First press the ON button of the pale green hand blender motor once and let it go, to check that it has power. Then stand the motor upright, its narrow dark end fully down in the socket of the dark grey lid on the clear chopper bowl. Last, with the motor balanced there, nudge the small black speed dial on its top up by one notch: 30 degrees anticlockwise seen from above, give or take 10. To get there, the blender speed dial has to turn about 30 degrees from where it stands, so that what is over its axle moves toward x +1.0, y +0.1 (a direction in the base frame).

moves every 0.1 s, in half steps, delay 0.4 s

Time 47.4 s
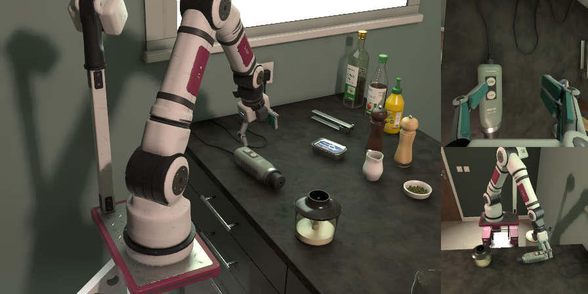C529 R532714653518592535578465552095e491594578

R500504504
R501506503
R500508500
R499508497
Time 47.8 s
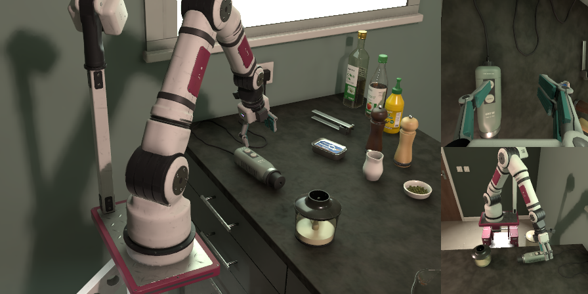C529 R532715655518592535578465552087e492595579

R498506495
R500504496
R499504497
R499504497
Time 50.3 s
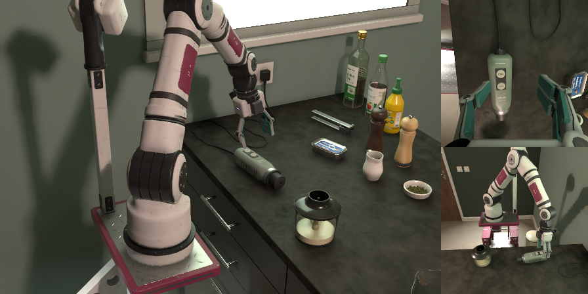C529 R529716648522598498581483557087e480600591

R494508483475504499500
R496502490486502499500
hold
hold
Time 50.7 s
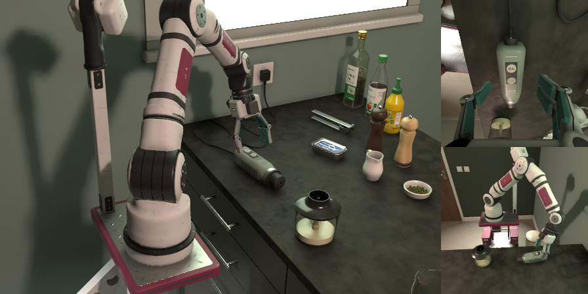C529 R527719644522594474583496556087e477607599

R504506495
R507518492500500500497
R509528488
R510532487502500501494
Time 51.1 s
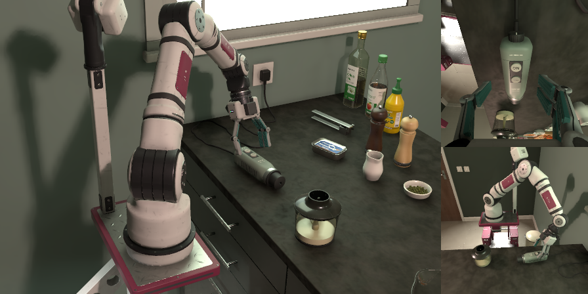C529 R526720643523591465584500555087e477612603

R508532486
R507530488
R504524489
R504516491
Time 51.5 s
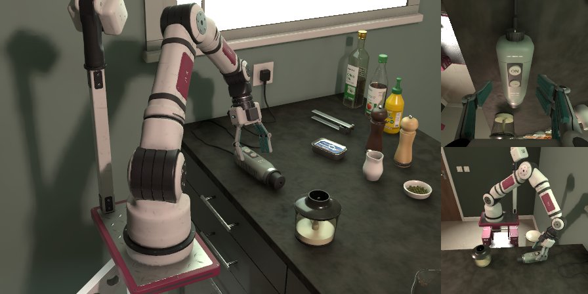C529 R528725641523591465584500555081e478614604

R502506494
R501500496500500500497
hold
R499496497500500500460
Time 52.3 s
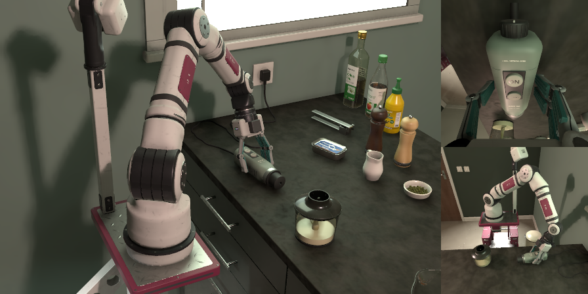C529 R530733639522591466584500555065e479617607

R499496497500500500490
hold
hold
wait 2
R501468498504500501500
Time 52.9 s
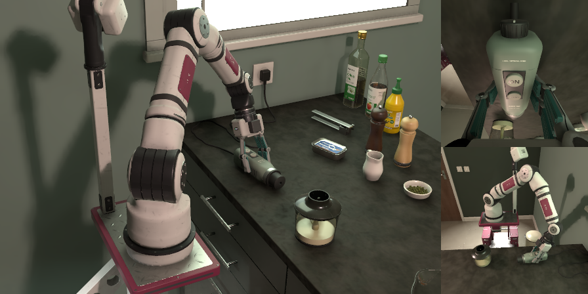C529 R530733639523591466583500555056e479617607

R501436496509502506500
R506406485519502512500
R510390474528504517500
R516384461533506520500
R519388452538508524500
R523394442542508525500
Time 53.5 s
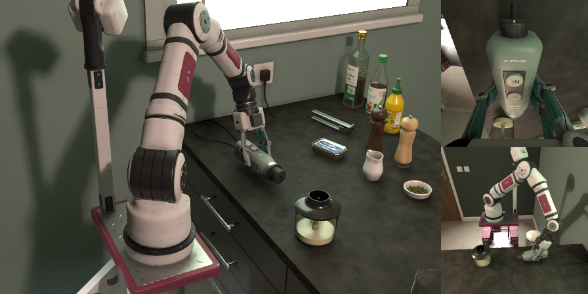C529 R530725638519593470584500555056e480612603

R528398436544510524500
R530406430545514522500
R533412423543516521500
R537420418544516520500
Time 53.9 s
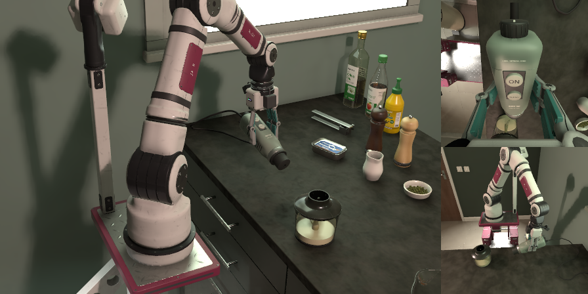C529 R534702630503600495586500551056e486593579

R541426413545518518500
R540434410545518518500
R541440407545520516500
R545452404546522514500
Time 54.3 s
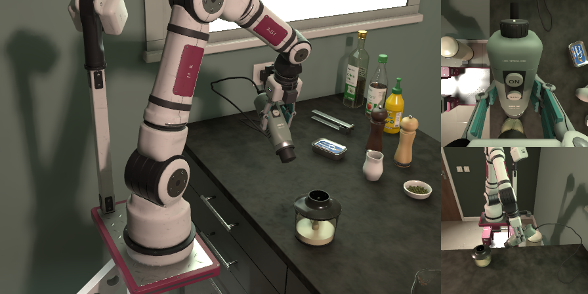C529 R540683614488595529591499542056e487582553

R545466404545524511500
R545482404546526510500
R543496407542524508500
R538512416536522506500
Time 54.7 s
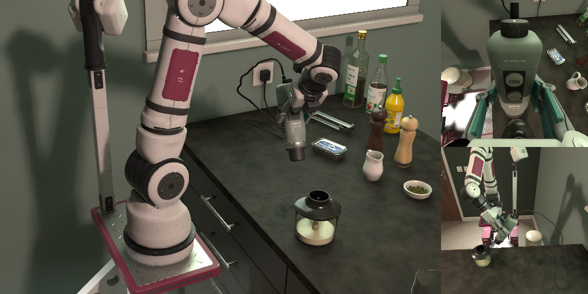C529 R550670594484577561596498528056e486579539

R530524435528518505500
R520528456518512503500
R510524474510508502500
R502512490
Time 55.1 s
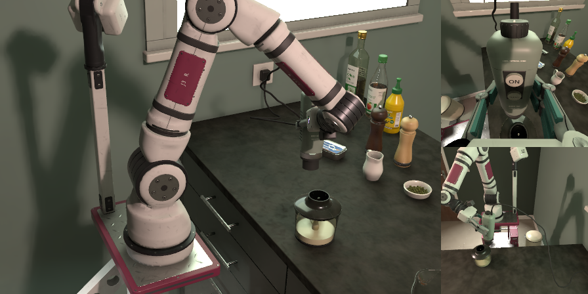C529 R560669574493552585600499509056e494581534

hold
hold
R496494499
hold
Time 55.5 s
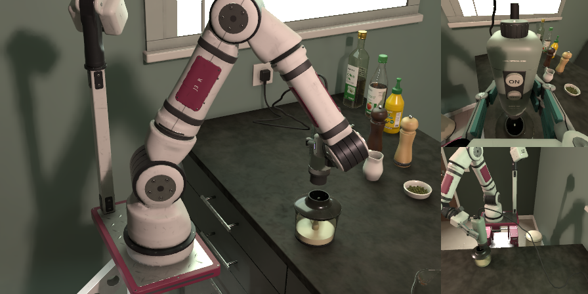C529 R564675565500541591600500500056e507586532

R498494499503500499500
hold
hold
R499494497502500501500
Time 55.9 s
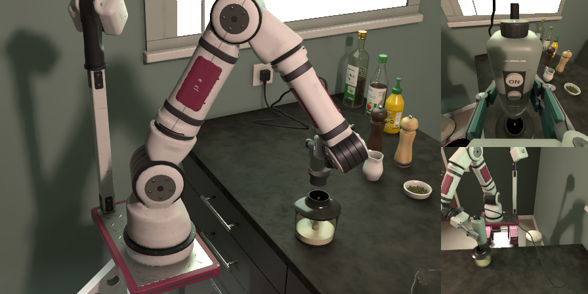C529 R564675565499542591600500500056e507586531

hold
hold
hold
hold
R496496499
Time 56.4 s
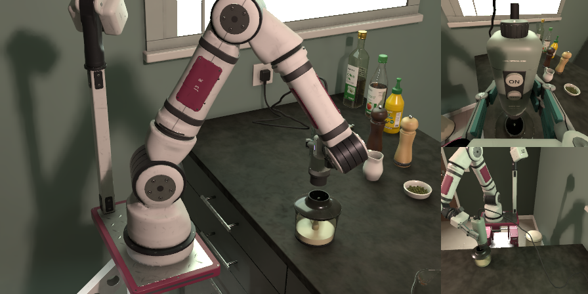C529 R564675565500541591600500500056e508586531

R498498495
R499498491
R499500487
R499500487
R498500488
R499498491
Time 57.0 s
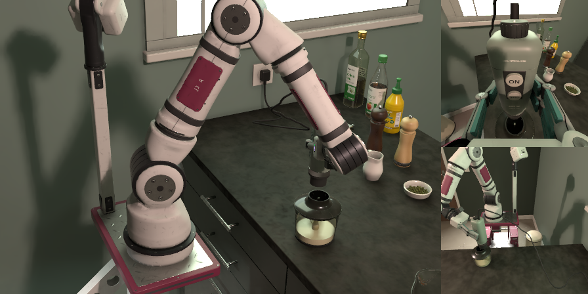C529 R564676564499541591600500500056e508586531

R500498489
R498500488
R498502488
R497502490
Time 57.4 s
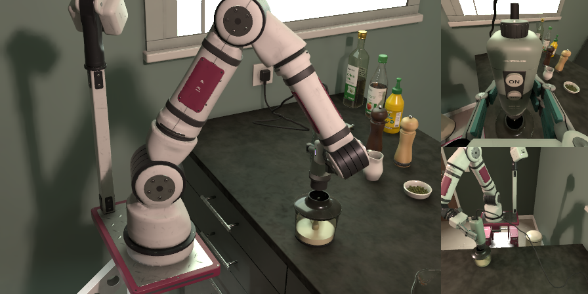C529 R564677562500541591600500500056e509587531

R499502491
R498502493
R498504495
R497506497
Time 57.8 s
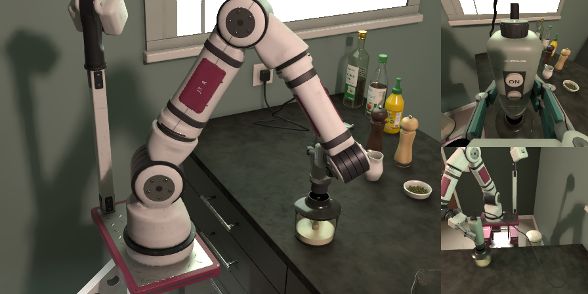C529 R564678560500541591600500500056e511587530

R498506499
R498506499
R498506499
R498506499
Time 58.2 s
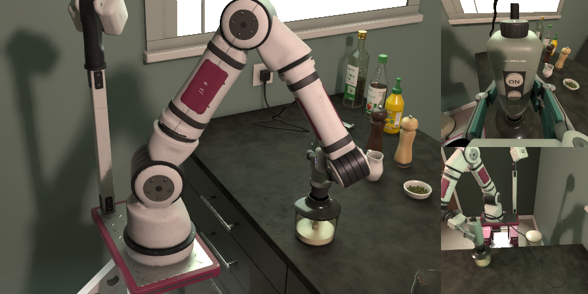C529 R564680559500541591600500500056e512588530

R498506499
R498504499
R498504499
R498506499
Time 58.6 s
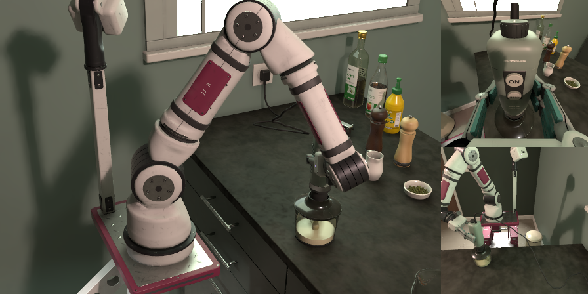C529 R564683559499541591600500500056e514589530

R498506499
R499506497
R499504497
R498502499
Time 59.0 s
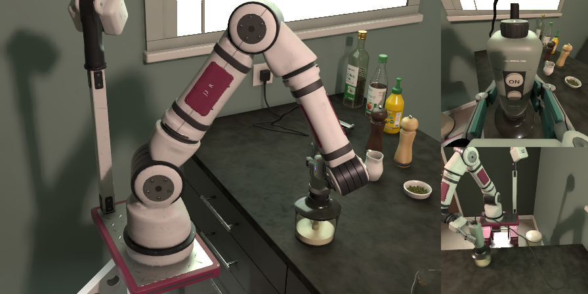C529 R564685559499541591600500501056e516590530

R498502499
R498502499
R499502497
R498504499
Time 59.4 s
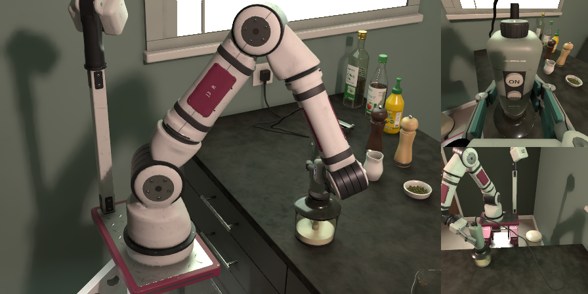C529 R564687559499541591600500500056e518592530

R498508499
R498494499
R499494497
hold
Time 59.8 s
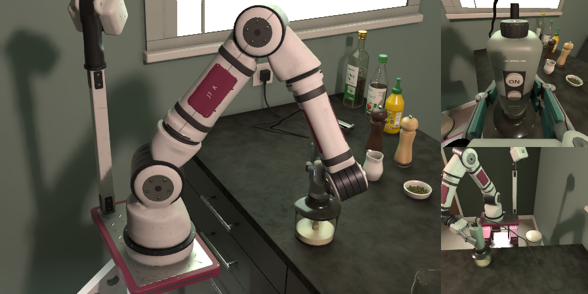C529 R564688559499541591600500501056e519592530

hold
hold
hold
R498498499500500500523
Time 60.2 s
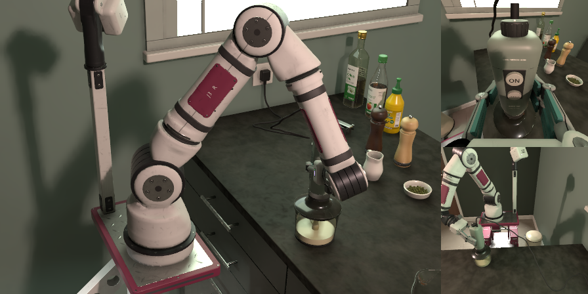C529 R564688559499541591600500501056e519592530

hold
hold
hold
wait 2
R499488497493502502500
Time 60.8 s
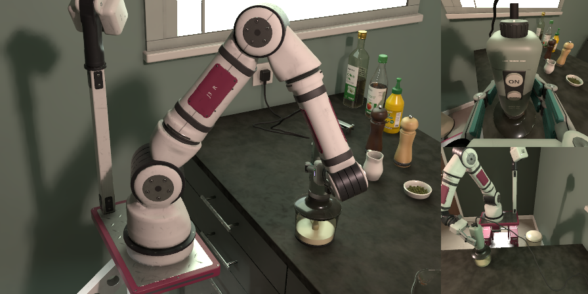C529 R564688559499541591600500501069e519592530

R498472493483506504500
R498452488472510506504
R498440484460512510500
R498434484452514511500
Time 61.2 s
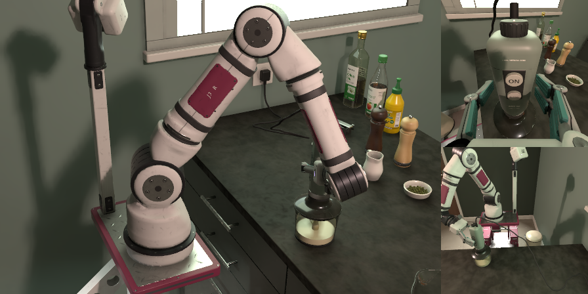C529 R564688559500543590600501500079e518591530

R498434488451516511500
R499438491451518511494
R498444495451518511500
R497448501451516511490
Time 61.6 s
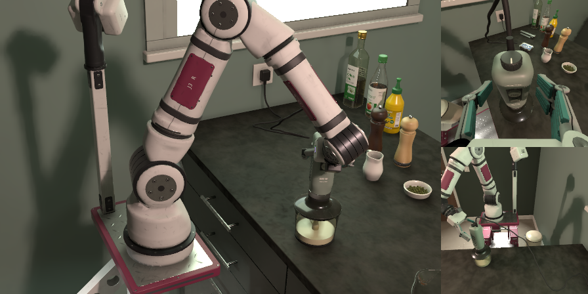C529 R564678556503562578599506492083e503584531

R500452506451516511500
R500458511451516511489
R499462514451516511500
R499470514455516510491
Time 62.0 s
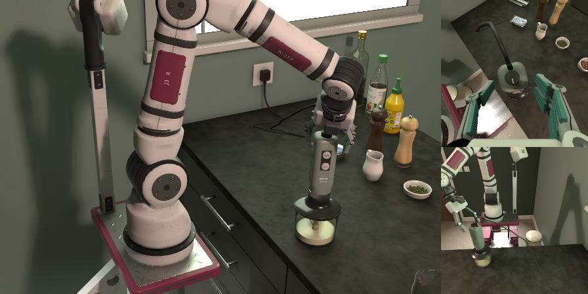C529 R564665555506587549597507476074e481578530

R499478514464512509500
R497486512476508507500
R498494506488504504500
hold
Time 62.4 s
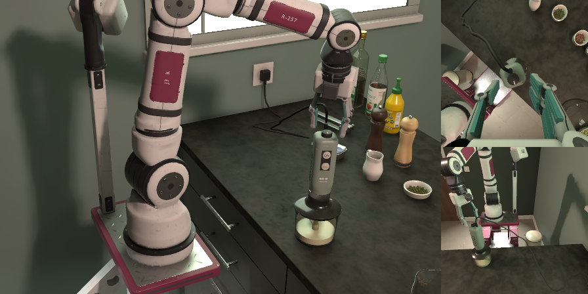C529 R564656557503599515593502463055e477577531

hold
hold
hold
hold
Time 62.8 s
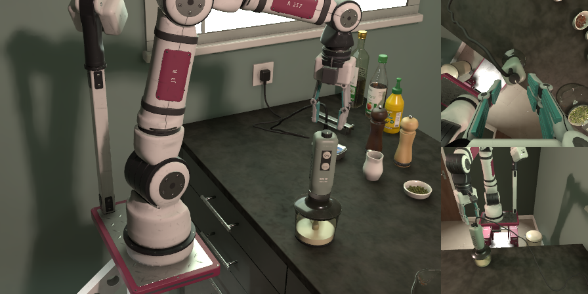C529 R564654559500600499590500457050e481578535

R498498499
hold
R498498499
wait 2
R500506500500500500493
R502514501502502501490
R502520501
R500522500501502498500
R498520499
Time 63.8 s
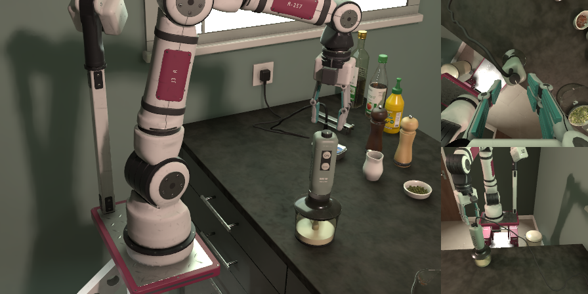C529 R564654559500600499591500458050e481578535

R498514499500500500500
hold
R498500499500500500497
R498496499500500500474
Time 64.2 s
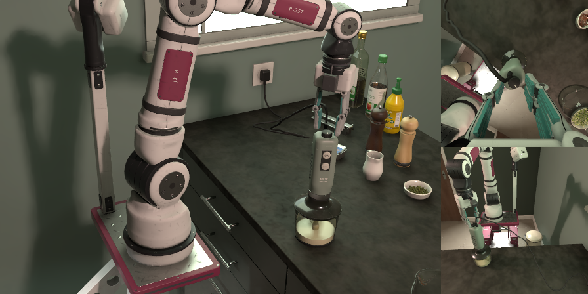C529 R564660560500600500590500456040e482578536

hold
hold
hold
R499498497
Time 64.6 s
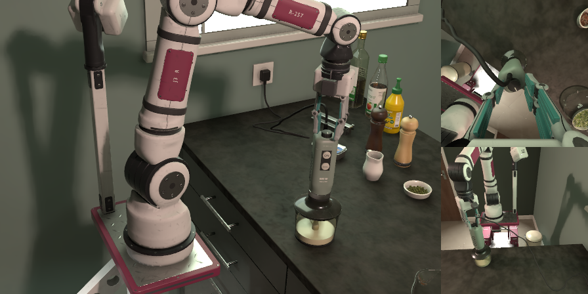C529 R564661560500600500590500456038e482578536

R499502497
R499504497500498500500
R500506500500490500500
R500506500500480500500
R499506497500470500500
R499506497500464500500
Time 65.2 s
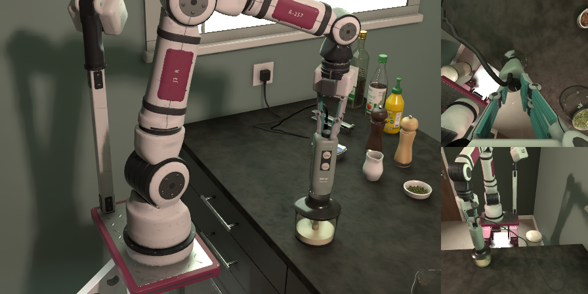C529 R564661560500600500590500457023e482578537

R500506500500462500500
R500506500500462500500
R499506497500462500500
R499506497501464498500
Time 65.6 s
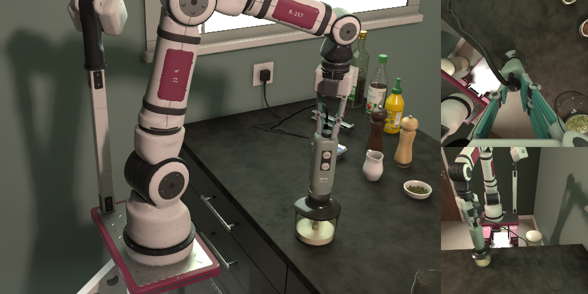C529 R564661560500600500596500473023e482578536

R501506498500478500500
R501506498500492500500
hold
hold
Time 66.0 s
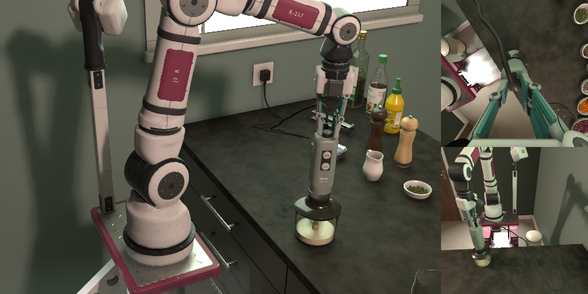C529 R564661560500600500600500497023e483578536

R500502500
R501500498500500500520
hold
R499498497
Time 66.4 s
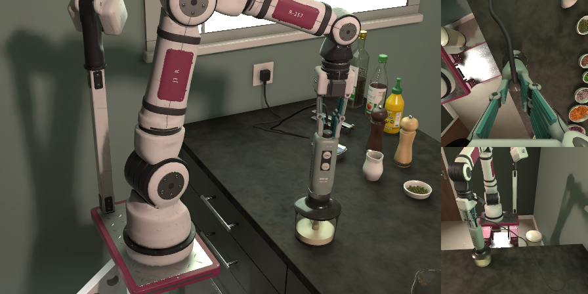C529 R564661560500600500600500507023e482578536

R498496499
R498494499500500500505
R500482500
R498466499501500498508
R493450497501500492500
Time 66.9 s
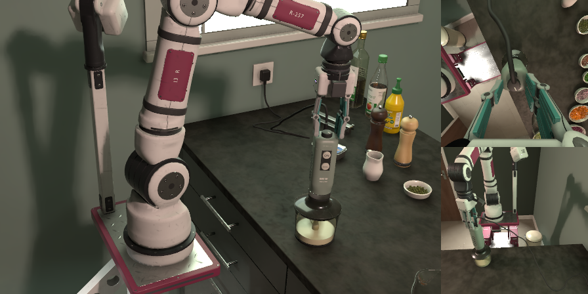C529 R564661559500600500600500507043e482578536

R484438496503498486510
R475434492506498479500
R468438489508500473509
R464440488510500470500
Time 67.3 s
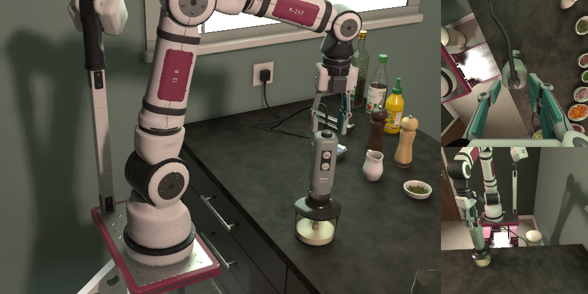C529 R564656559501600501600499507056e480578534

R466444489508498469505
R473454492508498475500
R481468494505500483500
R489482496
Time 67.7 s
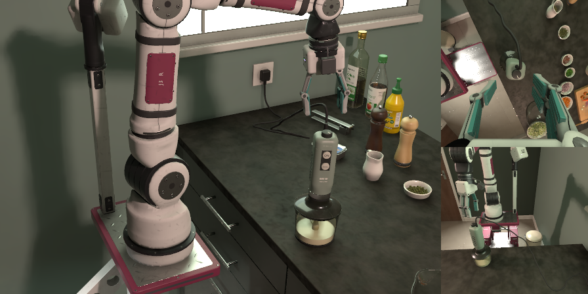C529 R559643558518598506598481507074e462576523

R496492499501500498500
hold
hold
hold
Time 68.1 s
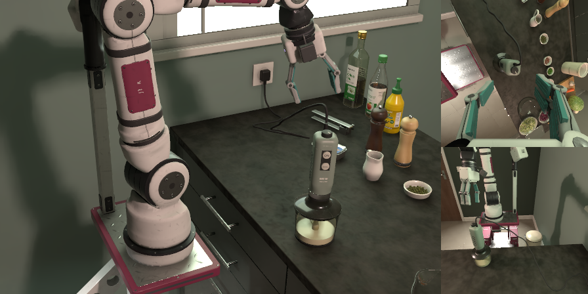C529 R554635556534593510594465507078e452578515

hold
hold
hold
hold
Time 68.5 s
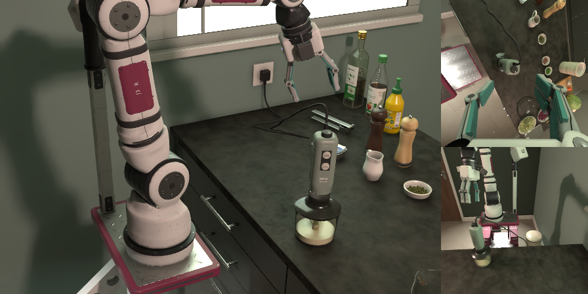C529 R553634556535593511593465506078e451578515

hold
hold
hold
hold
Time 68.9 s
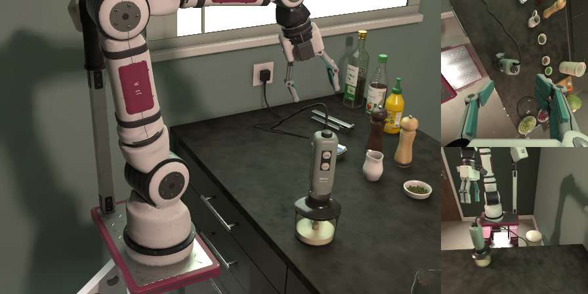C529 R553634556535593511593465506078e451578515

done
